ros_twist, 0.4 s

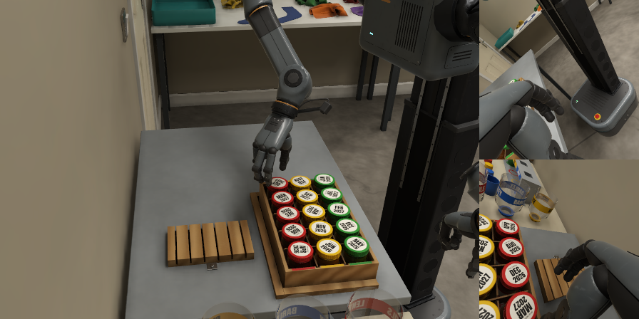R 479 58 159, 0 2 -100, 88 47 1, 60, tips 17 9 124, 27 85 125, 6 85 125, -13 41 66. L 262 441 128, 0 0 -100, 30 95 0, 60, tips 16 -8 124, 27 -85 125, 6 -85 125, -13 -40 67. Camera 956 889 793, -36 -77 -53, -91 42 0

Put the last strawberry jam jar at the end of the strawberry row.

right_twist: {linear: {x: -0.040, y: -0.229, z: 0.012}, angular: {x: -0.01, y: -0.01, z: 0.00}}
right_gripper: {position: 0.060}
right_thumb: {thumb_x: 0.000, thumb_y: 0.000, thumb_z: 0.000}
right_index: {index_x: 0.000, index_y: 0.000, index_z: 0.000}
right_middle: {middle_x: 0.000, middle_y: 0.000, middle_z: 0.000}
right_ring: {ring_x: 0.000, ring_y: 0.000, ring_z: 0.000}
left_twist: {linear: {x: 0.000, y: 0.000, z: 0.000}, angular: {x: 0.00, y: 0.00, z: 0.00}}
left_gripper: {position: 0.060}
left_thumb: {thumb_x: 0.000, thumb_y: 0.000, thumb_z: 0.000}
left_index: {index_x: 0.000, index_y: 0.000, index_z: 0.000}
left_middle: {middle_x: 0.000, middle_y: 0.000, middle_z: 0.000}
left_ring: {ring_x: 0.000, ring_y: 0.000, ring_z: 0.000}
